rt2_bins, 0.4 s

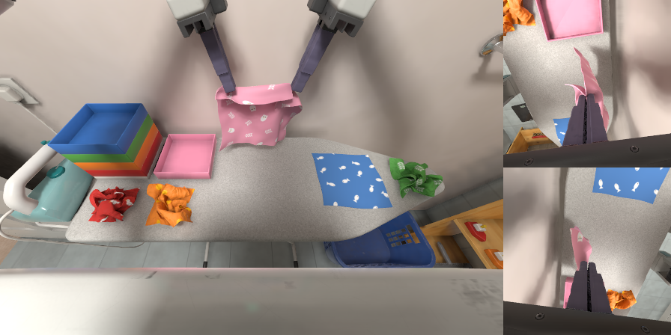R 520 -106 1138, 0 25 -97, -100 0 0, 2. L 519 52 1138, 0 -26 -97, 100 1 0, 2. Base. Head 0 55. Camera 142 0 1344, 57 0 -82, 0 -100 0

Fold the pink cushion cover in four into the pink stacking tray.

0 123 128 129 128 128 128 253 124 128 129 128 128 128 255 128 128 128 128 128
